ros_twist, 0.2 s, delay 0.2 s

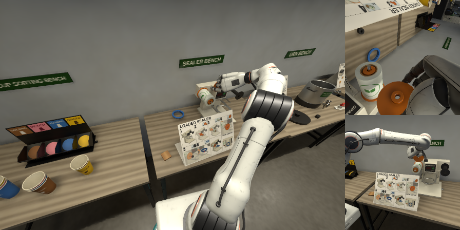R 728 -360 392, 90 -6 -44, -7 96 -26, 65, tips 22 8 179, 22 124 181, 9 64 89, -15 61 80, -31 59 73. Base. Camera 23 137 829, 72 -15 -67, -21 -98 0

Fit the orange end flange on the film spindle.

twist: {linear: {x: -0.072, y: 0.037, z: -0.109}, angular: {x: 0.22, y: 0.29, z: 0.03}}
gripper: {position: 0.050}
thumb: {thumb_x: 0.000, thumb_y: 0.000, thumb_z: 0.000}
index: {index_x: 0.000, index_y: 0.000, index_z: 0.000}
middle: {middle_x: 0.000, middle_y: 0.000, middle_z: 0.000}
ring: {ring_x: 0.000, ring_y: 0.000, ring_z: 0.000}
little: {little_x: 0.000, little_y: 0.000, little_z: 0.000}
cmd_vel: {linear: {x: 0.000, y: 0.000}, angular: {z: 0.00}}
